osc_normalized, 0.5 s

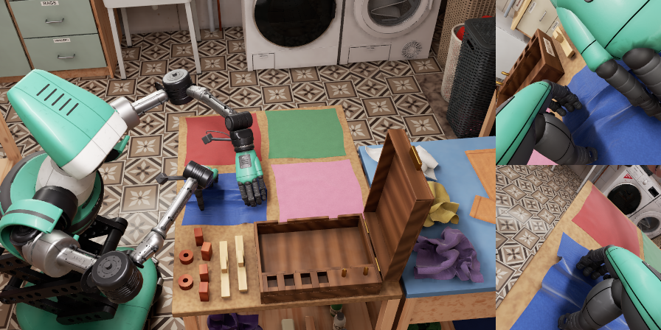R 484 79 15, 1 1 -100, -22 98 0, 73, tips 15 3 125, 21 93 126, 4 89 126, -12 90 123, -29 92 108. L 625 106 16, 17 3 -98, -21 98 -1, 63, tips 15 -6 125, 21 -82 125, 4 -87 126, -12 -87 122, -29 -86 110. Base. Camera 851 -936 1171, -15 70 -70, 98 17 -4

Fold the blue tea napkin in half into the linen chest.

[0.000, 0.000, 0.000, 0.000, 0.000, 0.000, -0.79, 0.001, 0.016, 0.001, 0.000, -0.009, 0.001, 0.000, 0.013, -0.001, -0.006, 0.026, -0.006, 0.014, 0.006, -0.004, -0.002, 0.002, 0.002, 0.006, -0.004, 0.002, -0.56, 0.000, 0.000, 0.000, -0.001, -0.020, 0.001, 0.000, 0.000, 0.000, 0.000, 0.000, 0.000, 0.005, -0.023, -0.007, 0.000, 0.000, 0.000]
